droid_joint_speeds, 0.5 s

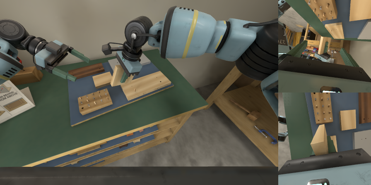R joints 127 10 -97 81 -74 65 -54, 533 77 155, 6 38 -92, 84 49 25, 18. L joints 94 52 -51 83 125 -88 113, 537 241 204, -9 -82 -57, 99 -13 2, 110. Torso joints 414. Base. Head 0 50. Camera 187 0 467, 64 0 -77, 0 -100 0

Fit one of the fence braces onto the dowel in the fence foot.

[0.09, -0.19, -0.20, -0.35, 0.18, 0.21, 1.11, 1.00, 0.00, 0.00, 0.00, 0.00, 0.00, 0.00, 0.00, 0.00, -0.001, 0.000, 0.000, 0.000, 0.00, 0.00]
